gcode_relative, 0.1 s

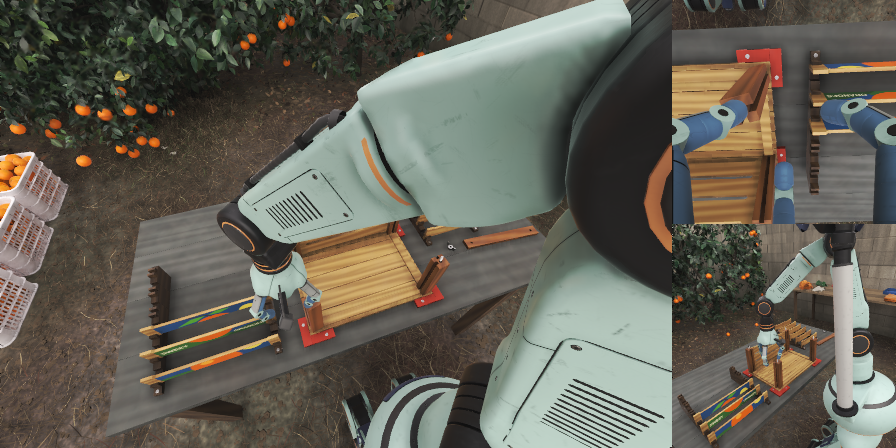R 274 213 214, -1 0 -100, 53 85 0, 68, tips 0 -42 146, 36 21 146, -36 21 147. Base. Head -18 52. Camera 44 186 721, 59 -20 -79, -32 -95 0

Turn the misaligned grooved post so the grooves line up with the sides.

G91 G1 X-3.4 Y-15.0 Z2.8 A-0.2 B0.0 C5.2 S67.9
